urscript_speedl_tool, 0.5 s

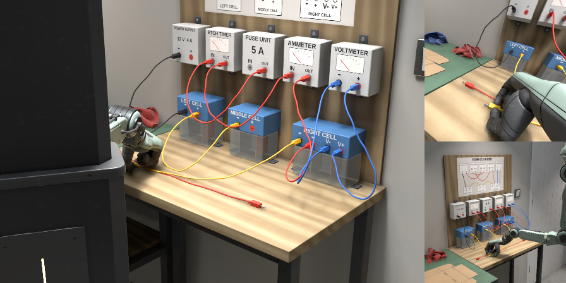R -218 594 1487, -26 92 30, 57 -10 81, 0, tips 23 41 127, 25 67 130, 8 53 86, -14 48 76. Base. Camera 592, 0 33 94, 100 0 0

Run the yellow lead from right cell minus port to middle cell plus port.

speedl(in_tool([0.001, 0.016, -0.073, 0.00, 0.05, 0.14]), a=5)
rq_move(255)
set_thumb([0.000, -0.009, 0.007])
set_index([-0.001, 0.008, 0.008])
set_middle([0.000, 0.000, -0.015])
set_ring([0.000, 0.002, -0.011])
set_base([0.000, 0.000, 0.000])
